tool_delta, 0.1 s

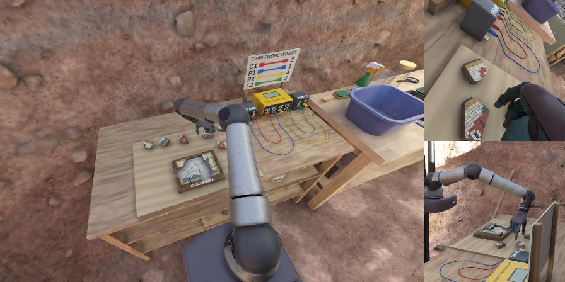R -32 713 694, 0 100 -1, 99 0 16, 52, tips 15 1 124, 15 93 126, 6 43 74, -10 40 66, -22 39 60. Base. Camera 783, 0 75 66, 100 0 0

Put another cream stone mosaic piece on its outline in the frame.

R518516512500501482501t500500500m500500500r500500500l500500500
